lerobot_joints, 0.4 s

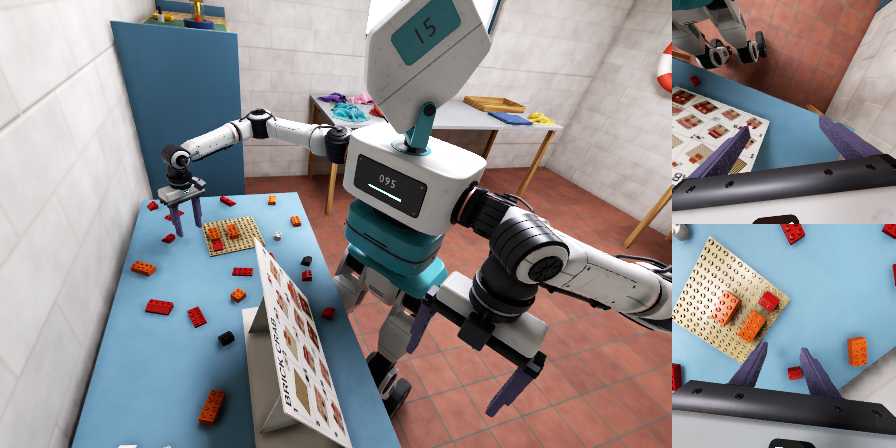R joints 74 80 -83 82 -91 81 -95, 416 -548 833, 0 1 -100, 99 12 0, 60. L joints 114 63 -89 101 -75 109 -139, 420 340 1070, 0 0 -100, 0 100 0, 128. Torso joints 335. Base. Camera 785 348 1533, -65 -49 -58, -67 73 12
{"right_j1.pos": 73.8, "right_j2.pos": 80.1, "right_j3.pos": -83.3, "right_j4.pos": 82.4, "right_j5.pos": -90.7, "right_j6.pos": 80.6, "right_j7.pos": -95.0, "right_grip.pos": 47, "left_j1.pos": 114.0, "left_j2.pos": 63.3, "left_j3.pos": -89.3, "left_j4.pos": 101.4, "left_j5.pos": -74.5, "left_j6.pos": 109.2, "left_j7.pos": -139.1, "left_grip.pos": 100, "t1.pos": 335.3, "forward.pos": 0.0, "left.pos": 0.0, "turn_left.pos": 0.0}

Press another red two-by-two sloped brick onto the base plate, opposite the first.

{"right_j1.pos": 77.5, "right_j2.pos": 69.5, "right_j3.pos": -87.0, "right_j4.pos": 56.5, "right_j5.pos": -88.6, "right_j6.pos": 79.9, "right_j7.pos": -130.4, "right_grip.pos": 47, "left_j1.pos": 114.2, "left_j2.pos": 63.2, "left_j3.pos": -89.2, "left_j4.pos": 101.3, "left_j5.pos": -74.4, "left_j6.pos": 109.5, "left_j7.pos": -139.1, "left_grip.pos": 100, "t1.pos": 333.7, "forward.pos": 0.0, "left.pos": 0.0, "turn_left.pos": 0.0}
